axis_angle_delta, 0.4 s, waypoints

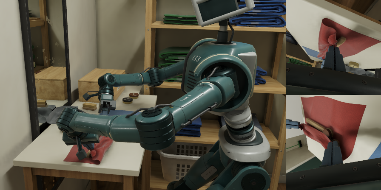R 475 10 50, -9 66 -74, 31 -69 -65, 0. L 478 198 53, -8 -67 -73, 99 4 -15, 2. Base. Camera 191 1116 542, 11 -95 -30, -99 -12 2

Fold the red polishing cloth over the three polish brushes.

right position: 0.2 0.1 -0.2; rotation: 0.12 0.59 -0.80 16.4; gripper: 0.0
left position: 0.2 0.0 -0.2; rotation: -0.13 0.57 0.81 16.5; gripper: 0.0
base: 0.0 0.0 0.0
